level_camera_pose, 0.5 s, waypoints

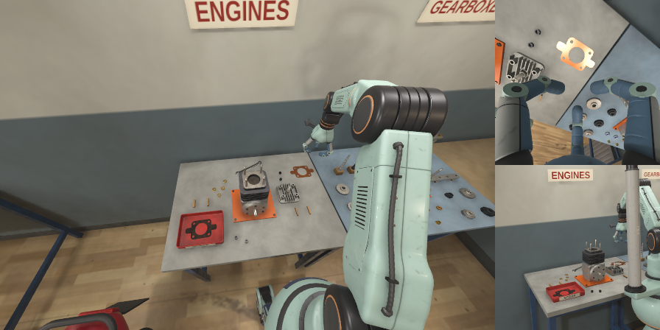R 326 569 563, -1 100 -1, 99 1 12, 42, tips 0 -29 133, 25 14 133, -25 14 132. Base. Head -8 50. Camera 744, 0 77 64, 100 0 0
R582642391499600499599501512042t500500500i500500500m500500500 B500500500 E500500

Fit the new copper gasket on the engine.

R588674395500600500599500512042i500501500
